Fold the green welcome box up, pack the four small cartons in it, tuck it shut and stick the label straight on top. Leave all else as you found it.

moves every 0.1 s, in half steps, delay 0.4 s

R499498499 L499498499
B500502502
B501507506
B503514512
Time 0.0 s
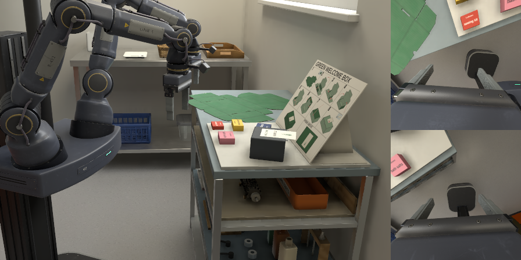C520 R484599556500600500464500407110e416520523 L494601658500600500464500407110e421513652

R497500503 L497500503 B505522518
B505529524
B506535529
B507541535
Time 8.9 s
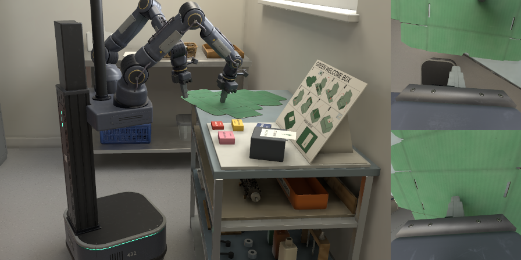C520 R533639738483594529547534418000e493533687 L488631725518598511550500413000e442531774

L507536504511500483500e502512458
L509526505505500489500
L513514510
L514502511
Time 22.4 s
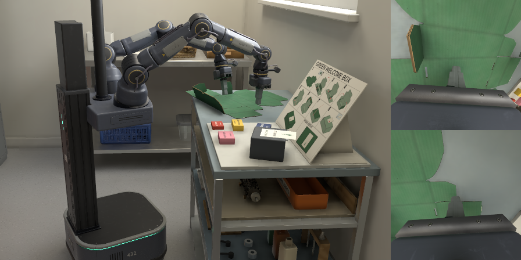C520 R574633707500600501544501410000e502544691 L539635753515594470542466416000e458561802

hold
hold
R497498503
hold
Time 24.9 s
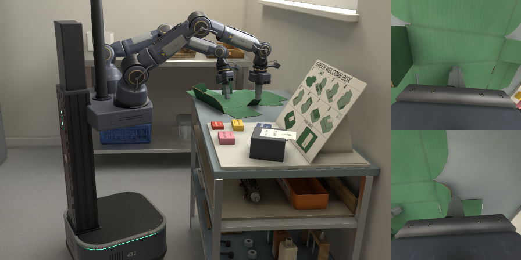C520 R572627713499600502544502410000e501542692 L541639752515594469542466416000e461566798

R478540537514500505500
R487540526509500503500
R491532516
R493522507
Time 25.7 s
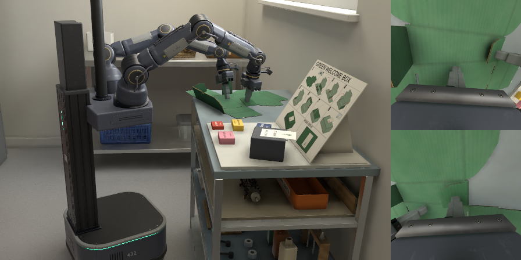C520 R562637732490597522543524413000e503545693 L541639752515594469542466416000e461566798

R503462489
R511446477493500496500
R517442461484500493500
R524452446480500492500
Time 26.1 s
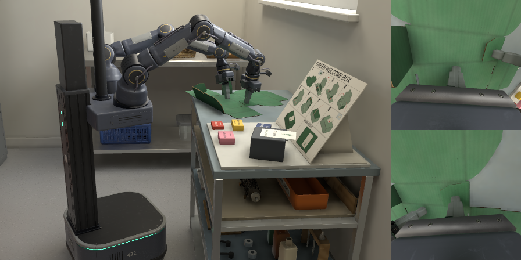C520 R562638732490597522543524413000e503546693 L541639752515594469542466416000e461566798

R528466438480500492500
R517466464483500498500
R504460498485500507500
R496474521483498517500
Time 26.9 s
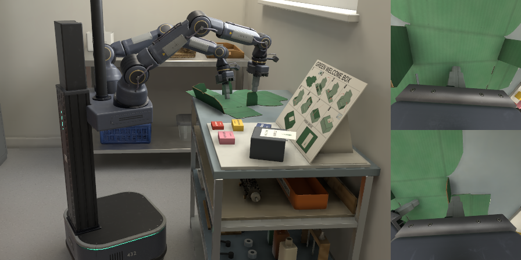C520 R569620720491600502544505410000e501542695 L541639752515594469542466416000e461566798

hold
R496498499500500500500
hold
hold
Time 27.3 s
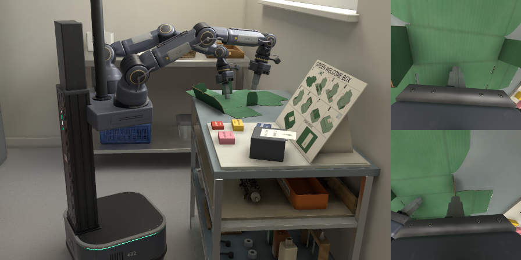C520 R568620725477597489544500410000e507554706 L541639752515594469542466416000e461566798

R500498500500498500532 L490478504504500501500
R501500499 L483450512507500504500
R497504497 L474428519513500507500
R493510499 L467422523517500508500
R490524499 L468432522517500508500
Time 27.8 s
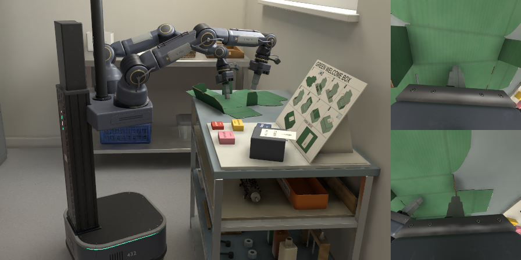C520 R568619725477597489544500410000e507556707 L541639752515594470542466416000e461566798

R487536499 L474448519514500508500e491478492
R486538500 L483470512
R486532500
R490518502
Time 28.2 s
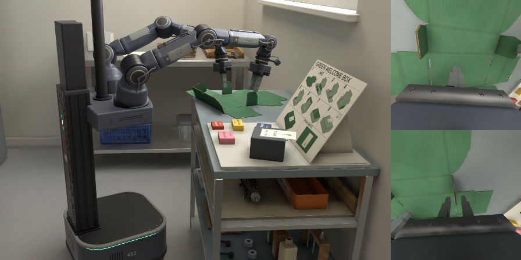C520 R568622725477597489545500410031e507556707 L535624756510597480543477413000e457556797

hold
hold
hold
R496498502500500500468 L497498500500500500540
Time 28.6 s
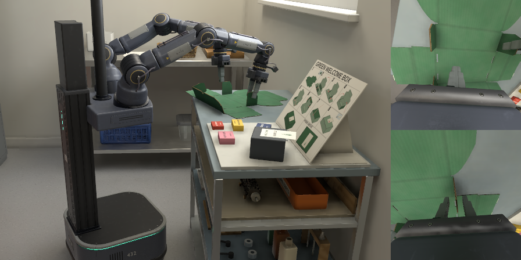C520 R566630725477597488544500410032e507555706 L533619758508598484544482412000e456552796

L497498500500500500540
R497498500 L497498500501500499540
L496500502501500499540
L496498502500500500540
L499498501500500500535
hold
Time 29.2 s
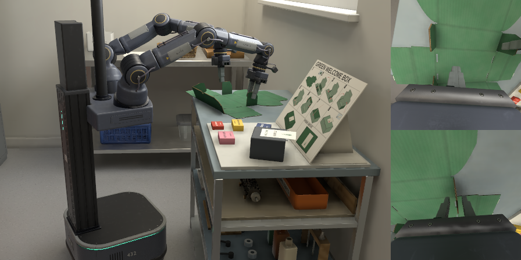C520 R566630725477597489544500410022e507555706 L533619758507598484544483412005e456553796

hold
hold
hold
R496498499501500496500 L493498502500506500500
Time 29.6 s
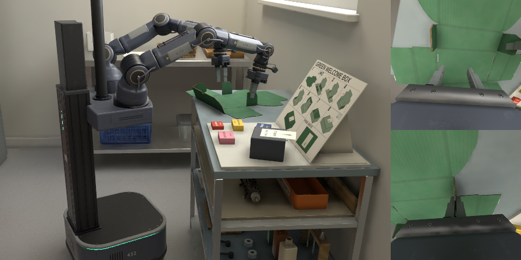C520 R566630725477597489544500410002e507555706 L533619758508599485544483412062e456552796

R493496499505500489500 L487498502501516499500
R490494496509500481500 L482498502501526499500
R487492496512500473500 L477498503504532498500
R486492495515500467500 L477498503504534498500
R484492493516500466500 L477498503504536498500
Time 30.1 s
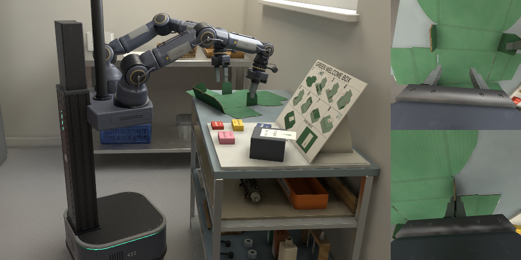C520 R566630725478597489544500410002e507554706 L533619758507599485542483411069e456552796

R484492493518500467500 L477498503504536498500
R483494495519500466500 L477498503504536498500
R483496495519500463500 L477498503504536498500
R483498495517500464500 L476498505504536498500
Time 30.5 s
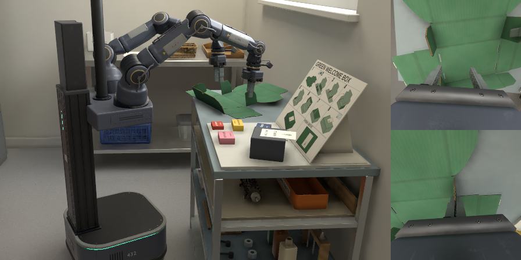C520 R564629724496600497544500410002e498539699 L529619758505599486521485403069e455551798

R484498493517500464500 L478498506504536498500
R486500495517500464500 L480498503504536498500
R484500493517500461500 L479500502504538498500
R484502493517500461500 L477498503504538498500e497504511
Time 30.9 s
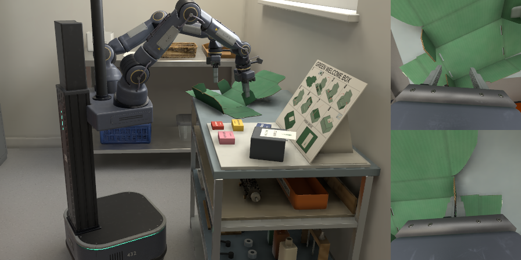C520 R560628722521597511544500410002e488527689 L525619758502599488493488401069e453550800

R481504493516498468500 L479498505504536498500
R479508491511498480500 L480498506504536498500
R476512491505500489500 L480498503504536498500
R474518489 L477498503504536498500
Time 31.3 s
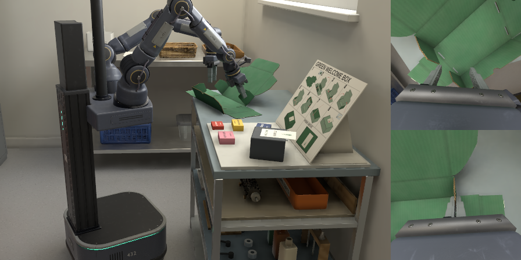C520 R557628720546586522544500410002e480522684 L520619759501600491466492406069e452548802

R474528489 L477498503504536498500
R473536488 L477498503504536498500
R473544488 L480498503504536498500
R476546488 L482498502504534498500
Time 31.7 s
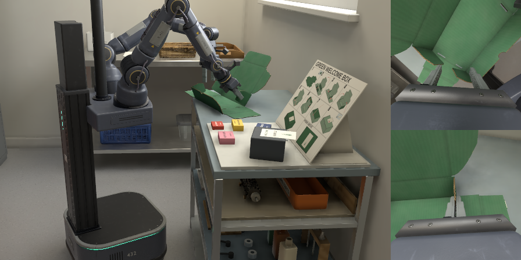C520 R553629719561573530544500410002e478521681 L516619760500600494441495420069e450548804

R483540492 L483500503504530498500
L486498503503526500500
L490498502503518500500
L494498500
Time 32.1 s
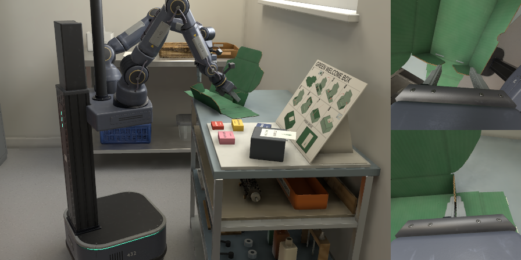C520 R550632717563571531544500410003e479522681 L512618761500600497421498439069e449546806

hold
R499516499
hold
hold
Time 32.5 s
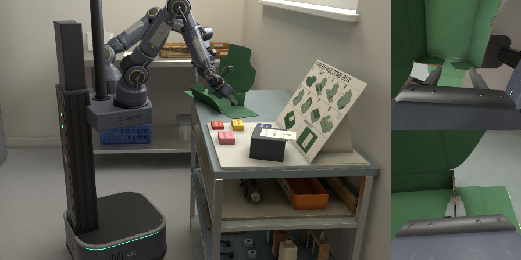C520 R548635716562572531544500410002e480523681 L509619761500600500411500455069e447546808

L496508502500502500500
L496514502500504500500
L502516504e507514507
L512514508
L519510509
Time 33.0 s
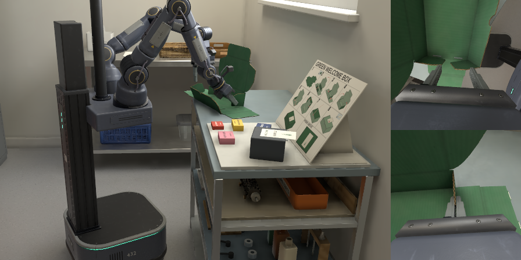C520 R547635716562572531544500410002e480523681 L509618761500600500410500456069e447545808

L519510509
L520514508
L519518509
L511522505
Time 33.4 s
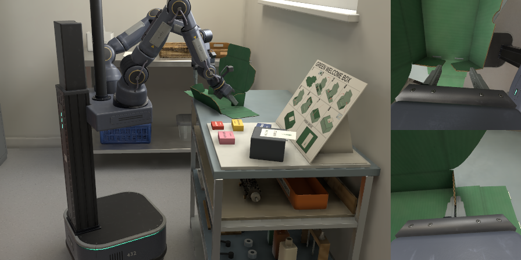C520 R547635716562572531544500410002e480523681 L510622762500600500410500457069e449548809

L504526504
L502528504
hold
hold
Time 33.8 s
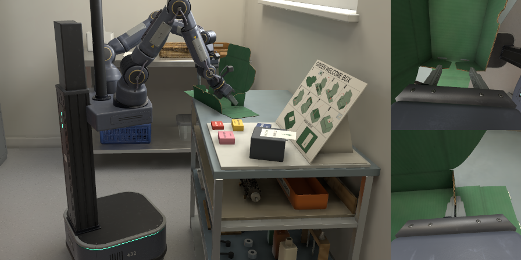C520 R547635716562572531544500410002e480523681 L514623764500600500410500457067e451550808

R500514500497500506540
R500514500497500506540
R500514500496500507540
R500514500496500507540
R504508501497500503540
R501500501499500501540
R499498501500500500534
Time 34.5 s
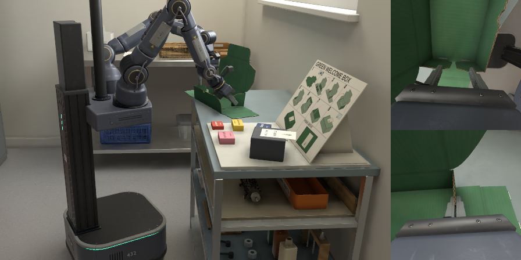C520 R547635716562572531544500410002e481523681 L514623764501600500410501457066e451551807

hold
hold
hold
R489482495
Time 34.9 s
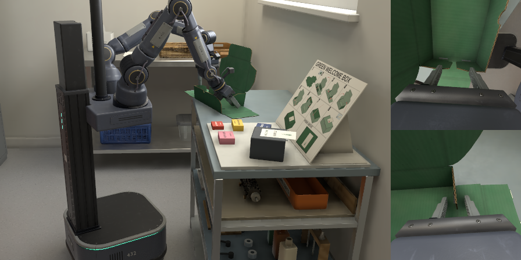C520 R547637716560574530544500410042e482524682 L515623764502600501410502457067e451550807

R469450487
R454430476495500509500
R444426466489502523500
R439438451481504540500
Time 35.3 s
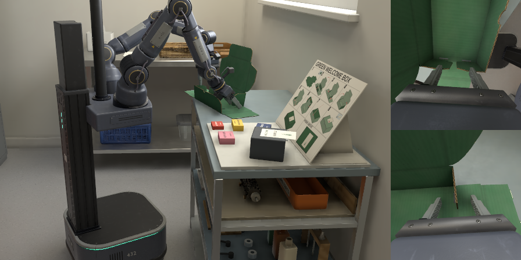C520 R547637716560574530544500410072e481523682 L515624764502600501410502457067e451550807

R436458434474504553500
R429476418473504560500
R420494407473502560500
R427522414476500552500
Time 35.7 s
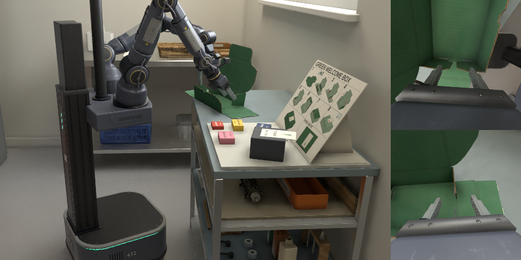C520 R538624711554580526544500410072e464515675 L515624764502600501410502457067e451550807

R450558439483500536500
R471578467491500521500
R487574488
R497554497
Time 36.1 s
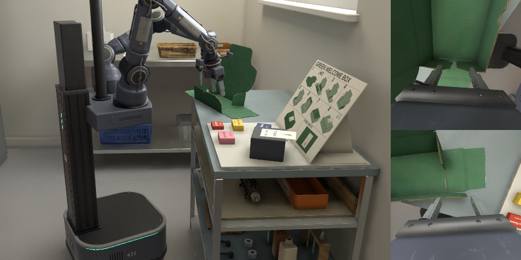C520 R523618694517598508542500409072e454513670 L515624764502600501410502457067e451550808

R500522500
hold
hold
hold
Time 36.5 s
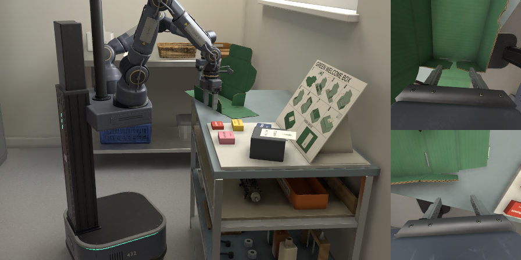C520 R515633685500600501542501409072e465515674 L515624764502600501410502457067e451550808

hold
R501500501
hold
R501500501
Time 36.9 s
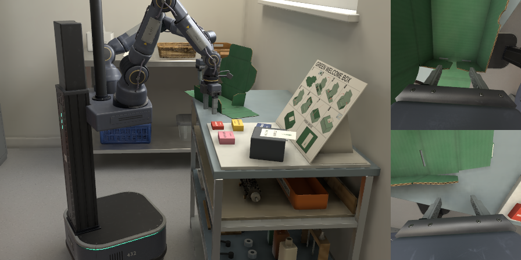C520 R515635685500600500542500409072e467516675 L515624764502600501410502457067e451550807

hold
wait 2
R524502484
R549504469
R567502476
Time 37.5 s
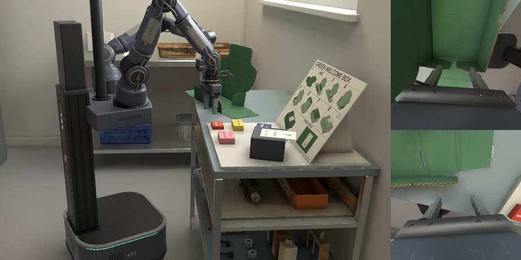C520 R516635685500600500542500409072e467516675 L515624764502600501410502457067e451550807

R576496492
R572494514
R560492535
R547492553
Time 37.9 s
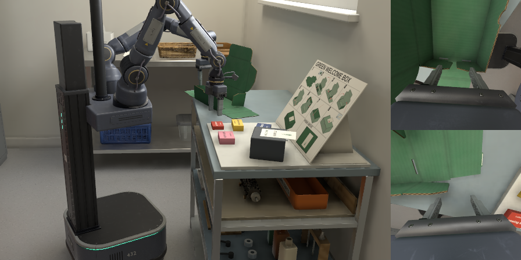C520 R523636681500600500542501409072e471518676 L515624764502600501410502457067e451550808

R531494566e522510523
R513496576e513506527
R496498576e504500528
R479498568
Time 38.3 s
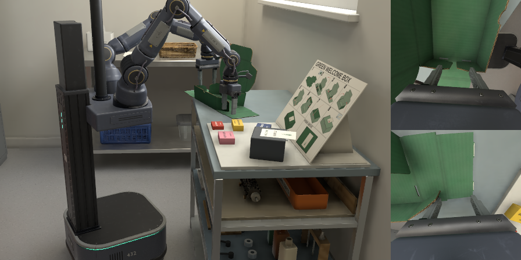C520 R537635685500600500542501409072e480523679 L515624764502600501410502457067e451550808

R465500552
R456500538
R453502524
R456502511
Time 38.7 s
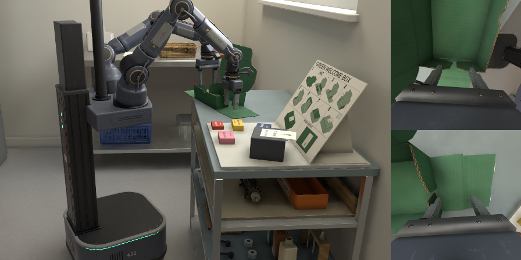C520 R539634701500600500542500409072e483524685 L515624764502600501410502457067e451550807

R463502504
R477500501
R494500500
R517500497
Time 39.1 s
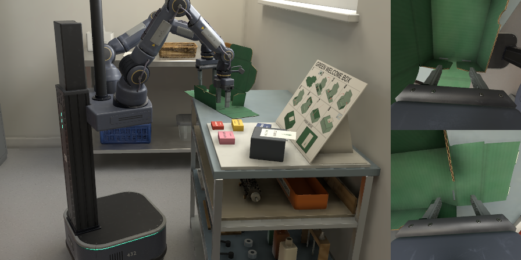C520 R530635708500600500542500409072e479521687 L515624764502600501410502457067e451550807

R538498492
R553496479
R557496466
R550498445
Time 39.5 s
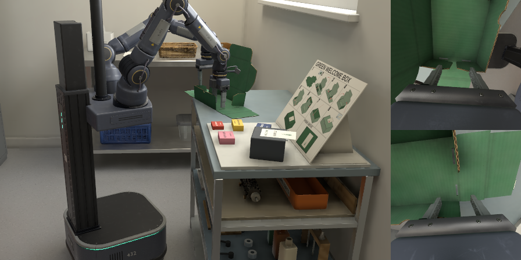C520 R527635708500600500541500409072e477520687 L515624764502600501410502457067e451550808

R545498430
R542496430
R541494440
R545492438
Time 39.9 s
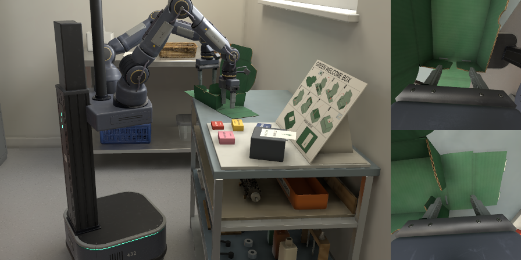C520 R538634703500600500542500409072e482523687 L515624764502600501410502457067e451550808

R548492435
R552492431
R552492434
R544494442
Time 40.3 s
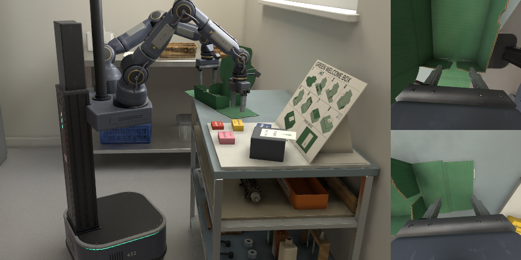C520 R548633688500600501542501409072e486527682 L515624764502600501410502457067e451550808

R533496454499500499500
R518496475
hold
hold
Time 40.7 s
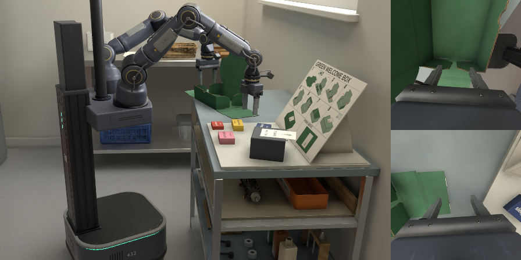C520 R559632673500600501542501409072e491533677 L515624764502600501410502457067e451550808

hold
hold
R499514501 L494530500499500504486
R497528503 L492532500
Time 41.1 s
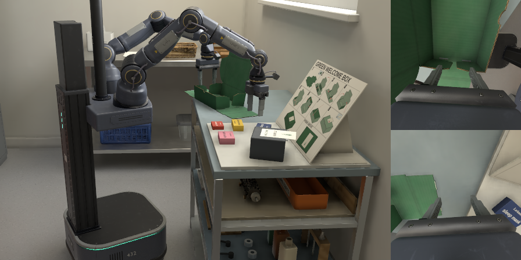C520 R563632668500600500542500409072e494536675 L515624764502600501410502457067e451550808

R497532503
R496528502
R494524503
R496516504 L494524500
R495508509
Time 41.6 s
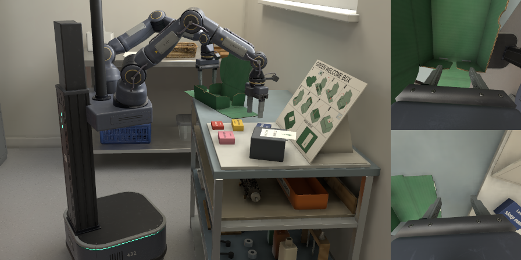C520 R563635668500600500542500409072e495537676 L515624764502600501410502457067e451550808

R493500513
R495492511
R496480507
R495464509
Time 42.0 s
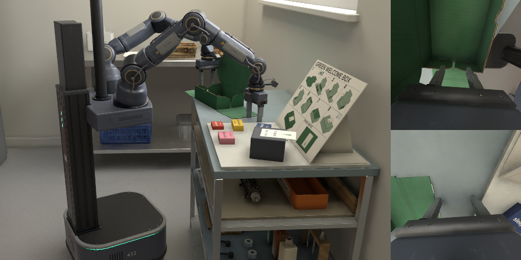C520 R562640669500600500542500409072e497539676 L515625764501600500410501457052e451551808

R492452514
R485444527
R481444540
R477454550
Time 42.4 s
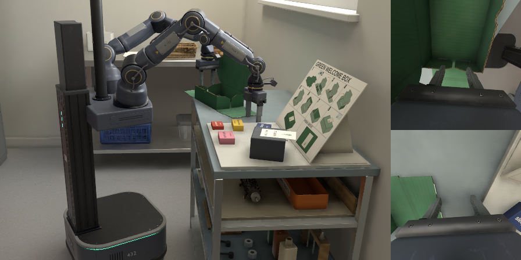C520 R562639670500600500542500409071e496537676 L515625764501600500410501457052e451551808

R476470552
R480490544
R483508536
R487532529506500503500
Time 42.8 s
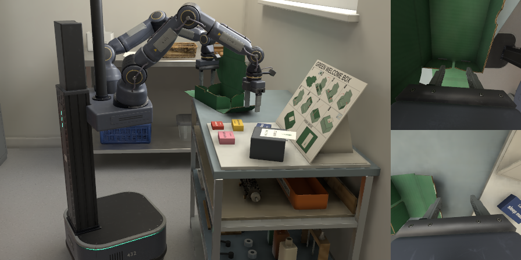C520 R560628674501600499541499409071e490531678 L515625764500600500410501457052e451551808

R489540523509500505500
R487514526519500509500
R483480536529500511500
R479468546534500513500
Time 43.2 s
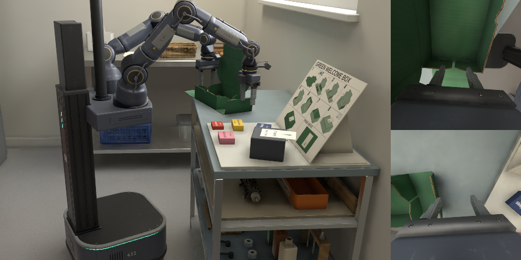C520 R556624683500600500542500409071e487528680 L515625764501600500410501457052e451551808

R474474553537500516500
R472484559536500517500
R472494562534500516500
R472504562531500513500
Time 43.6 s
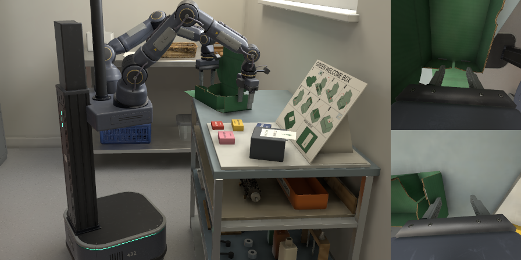C520 R553627689494599513541514410071e489530678 L515624764500600500410500457052e451551808

R473508557526500511500
R483506536514500505500
hold
hold
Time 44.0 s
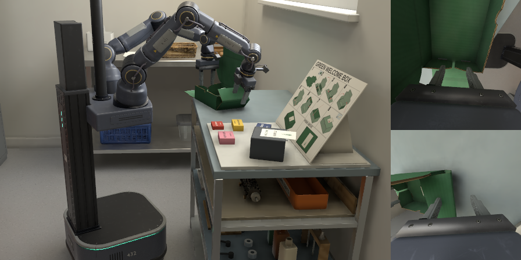C520 R548624701482590539538543418072e490532674 L515625764500600500410500457052e451551808

hold
R489500523500506494484 L493518502499500501508
R480500544501510484500 L492514500
R483502544497512477500 L492510500
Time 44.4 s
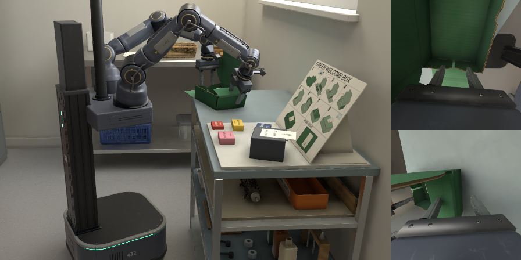C520 R544625709477584550535555424072e491534672 L515625764501600500410501457051e451551808

R491508530492512473500 L493512502501500501500
R496514518488512469500
R497516511484512465500
R500518508481510462500
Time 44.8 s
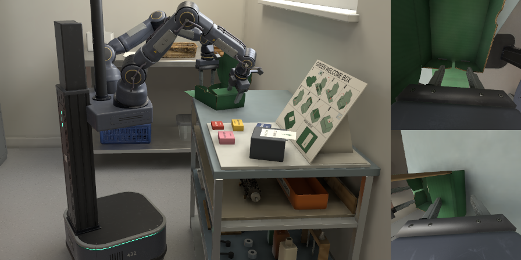C520 R542625714484584551535554423071e488531673 L515624764501600499410500457059e451550808

R503520503479510461500
R507518496482508461500
R510516490483506459500
R512518484482504461500 L494512500
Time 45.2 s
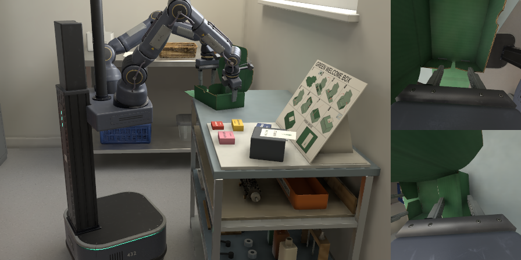C520 R541627718508589545538539416056e480524674 L514624764500600500410500457059e451550808

R512518481482502464500
R508512486488500475500
hold
hold
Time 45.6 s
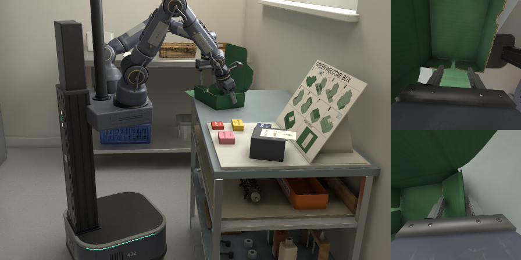C520 R543632718537588531541515410056e476520677 L514624764501600500410500457059e451550808

hold
R501498499500502500460
R500498500500502500460
R499498499500500500460
